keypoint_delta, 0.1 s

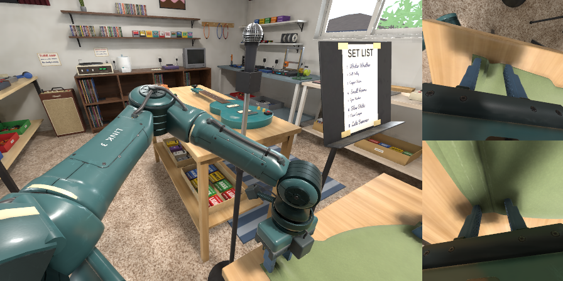R 534 408 302, -10 97 22, -89 1 -46, 42. L 144 411 229, 0 100 -1, 88 0 47, 42. Base. Head 35 28. Camera 1205, 0 47 88, 100 0 0

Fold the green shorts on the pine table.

R498505499492501495504499501 L503503502495500497505500503 B500500500
